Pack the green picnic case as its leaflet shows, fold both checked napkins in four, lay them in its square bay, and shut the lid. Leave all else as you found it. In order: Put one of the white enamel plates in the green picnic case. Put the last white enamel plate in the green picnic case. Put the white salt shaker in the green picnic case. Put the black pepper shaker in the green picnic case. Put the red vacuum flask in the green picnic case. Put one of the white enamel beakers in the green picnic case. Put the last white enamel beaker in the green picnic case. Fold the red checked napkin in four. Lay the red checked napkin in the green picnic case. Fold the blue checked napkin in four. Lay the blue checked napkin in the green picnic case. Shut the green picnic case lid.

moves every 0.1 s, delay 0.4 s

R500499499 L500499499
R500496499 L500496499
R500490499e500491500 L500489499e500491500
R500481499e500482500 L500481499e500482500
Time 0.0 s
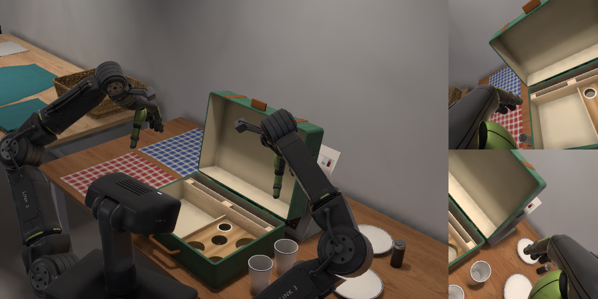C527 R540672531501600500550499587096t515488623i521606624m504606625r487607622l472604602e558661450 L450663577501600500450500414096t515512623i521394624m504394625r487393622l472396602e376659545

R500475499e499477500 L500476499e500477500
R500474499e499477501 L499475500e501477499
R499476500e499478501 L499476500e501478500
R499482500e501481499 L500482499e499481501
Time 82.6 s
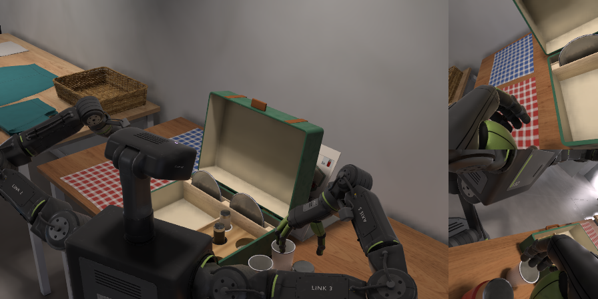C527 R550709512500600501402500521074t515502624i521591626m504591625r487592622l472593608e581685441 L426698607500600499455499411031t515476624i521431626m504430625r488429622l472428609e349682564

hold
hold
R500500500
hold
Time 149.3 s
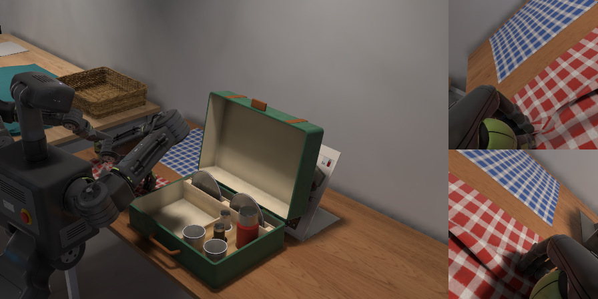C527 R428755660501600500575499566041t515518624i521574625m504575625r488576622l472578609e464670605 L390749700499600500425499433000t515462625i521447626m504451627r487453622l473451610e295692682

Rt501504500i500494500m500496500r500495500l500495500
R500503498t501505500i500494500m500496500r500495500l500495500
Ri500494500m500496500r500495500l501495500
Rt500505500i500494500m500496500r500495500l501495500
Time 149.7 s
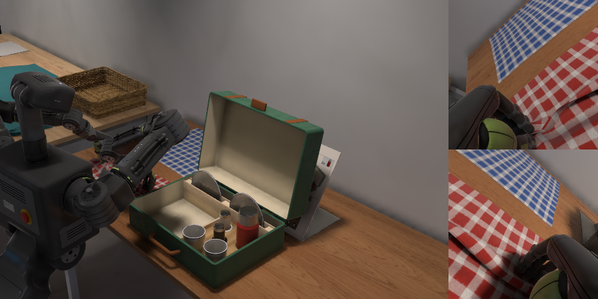C527 R428755660501600501575499566032t514522624i521569626m504569625r488569622l472570609e464670605 L390749700499600500425499433000t515462625i521447626m504451627r487453622l473451610e295692682

Rt500505500i500494500m500496500r500495500l500495500
R500502497t500506500i500494500m500496501r500495500l500495500
Rt500506500i500493500m500496501r500495500l500495500
R500503498t500506500i500493500m500495500r500495500l500495500
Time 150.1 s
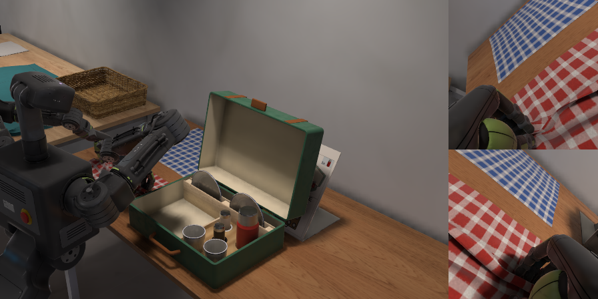C527 R428755660501600501575499566023t515525624i521563626m504564625r488562622l472564609e464670605 L390749700499600500425499433000t515462625i521447626m504451626r487453622l473451610e295692682

R500503498t500507500i500493499m500494500r500495500l500495500
Rt500507500i500492498m500494500r500495500l500495500
Rt500503499m500494499r500494500l500495500
Rm500494499r500495500l500496500
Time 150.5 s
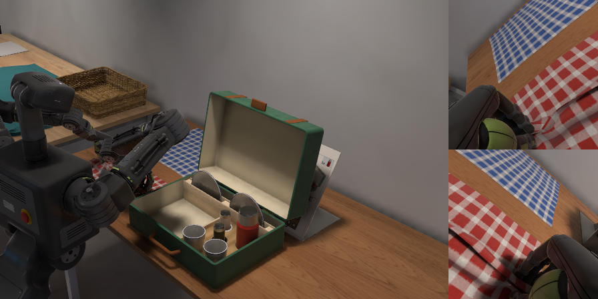C527 R428755660501600501575499566012t515530625i521556626m504559626r488556622l472557609e464670605 L390749700499600500425499433000t515462625i521447626m504451627r487453622l473451610e295692682

Rm500494499
R501502498t501504499m500500499
Rt501511497i499495498m500500499
Rt502518495i499492497m500498498
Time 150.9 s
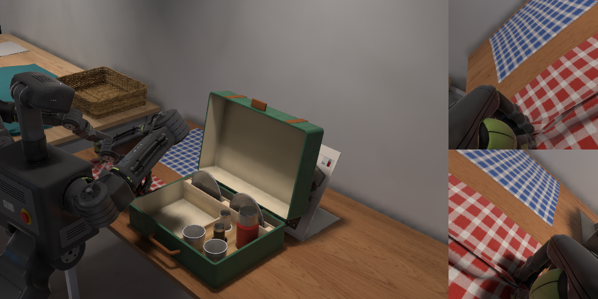C527 R427755660500600501575499566003t514533625i522550625m504553626r488551622l472551609e464670605 L390749700499600500425499433000t515462625i521447626m504451626r487453622l473451610e295692682

Rt503521494i499490496m500496498
hold
Rm500495498
Rt502520493
R500498499
R501493499m501494497
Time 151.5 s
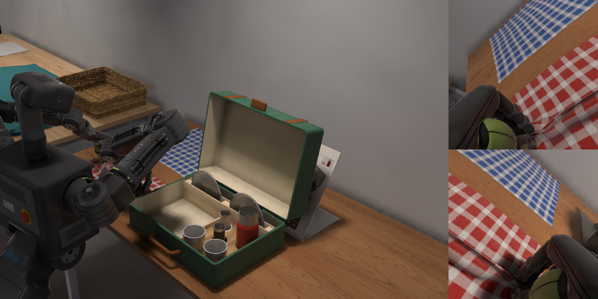C527 R427755660500600500575499566000t515535625i523548625m504552625r488548622l472549609e464670605 L390749700499600500425499433000t515462625i521447626m504451626r487453622l473451610e295692682

R501488499
R500483498
R500483498
R500489499
hold
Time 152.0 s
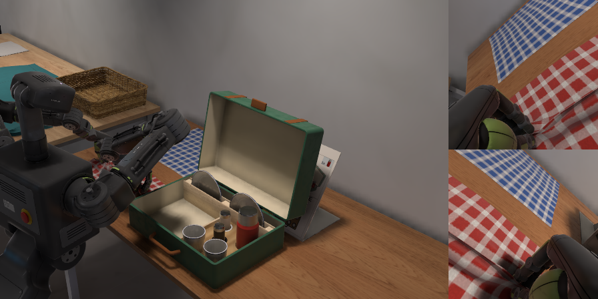C527 R427754660500600500575500566000t515535625i523548625m504552626r488548622l472549609e464670604 L390749700499600500425499433000t515462625i521447626m504451626r487453622l473451610e295692682

hold
hold
hold
hold
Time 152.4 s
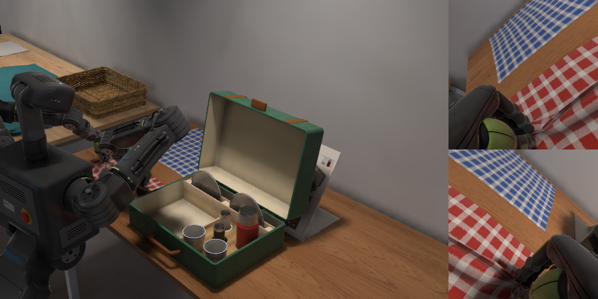C527 R427748660501600500575499566000t515535625i523548625m504552626r488548622l472549609e464667602 L390749700499600500425499433000t515462625i521447626m504451626r487453622l473451610e295692682

R499492497 L499491497
R498483495 L497483496
R495470493e499482490 L495470493
R493461491e497477487 L493460491
R491455490e497475485 L492454490
R491452490500499501500e497476484 L492452490
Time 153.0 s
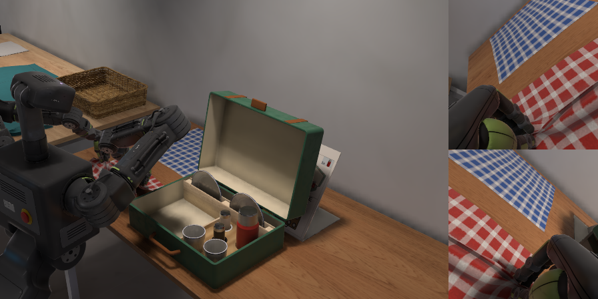C527 R427746660501600500575499566000t515535625i523548625m504552626r488548622l472549609e464666602 L390747700499600500425499433000t515462625i521447626m504451626r487453622l473451610e295691682

R492452491 L492452490500500500500
R494456492499500501500 L493455491499500500500
R498470496498500502500 L498469496498500502500
R503487502496500504500 L504485502497500504500
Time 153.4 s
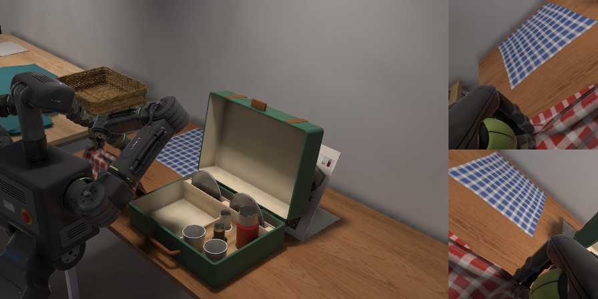C527 R424730656500600501575499566000t515535625i523548625m504552626r488548622l472549609e463657597 L386730697500600500425500433000t515462625i521447626m504451626r487453622l473451610e292688679

R512508509494500506500 L512506509494500506500
R519524515493500508500 L519523515493500507500
R522531519493500508500 L522531518493500508500
R523531520494500508500 L523531519493500508500e532496513
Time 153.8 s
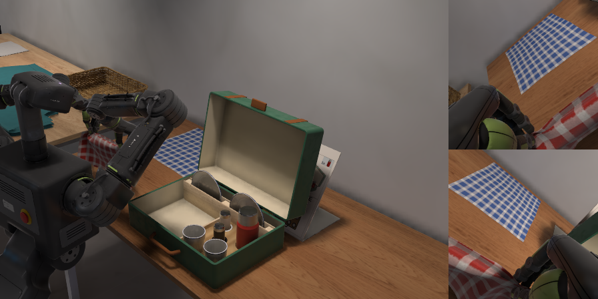C527 R421714654498600499574502567000t515535625i523548625m504552626r488548622l472549609e463650591 L384715694498600499426498433000t515462625i521447626m504451626r487453622l473451610e291684678

R523529519494500507500e509524508 L523528519494500507500
R523526519495500506500 L523525520495500506500
R523525519495500506500 L523525520495500506500
R524526520495500506500 L523526520495500506500
